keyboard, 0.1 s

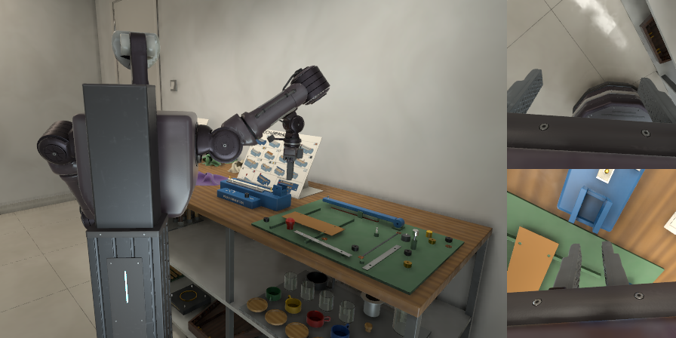R 151 339 1295, -2 100 -1, 25 2 97, 23. L -520 588 1410, 0 100 0, 100 0 6, 110. Base. Camera 1237, 0 23 97, 100 -2 0

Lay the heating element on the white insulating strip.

R> d19 r1 s15 q3
